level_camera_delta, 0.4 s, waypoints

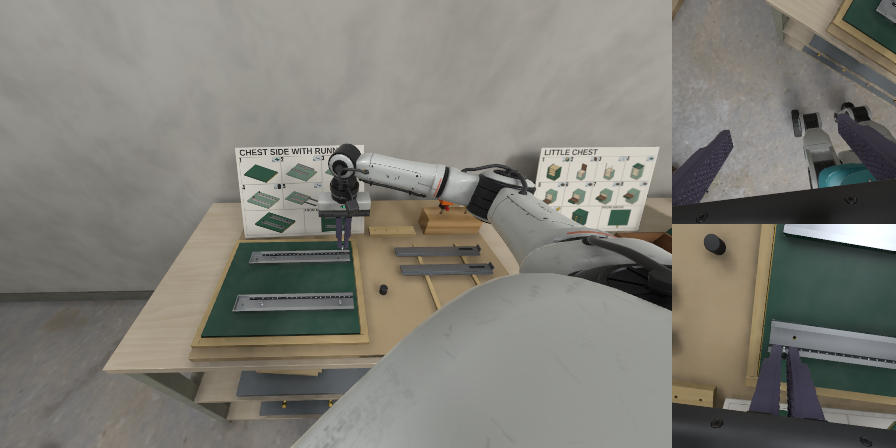R 20 480 462, 0 100 0, -100 0 -2, 8. L -349 213 -32, 0 100 0, 78 0 63, 128. Base. Head -39 41. Camera 1359, 0 66 75, 100 0 0

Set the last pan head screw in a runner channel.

R486512496500500500492 L500500500 B500500500 E502498
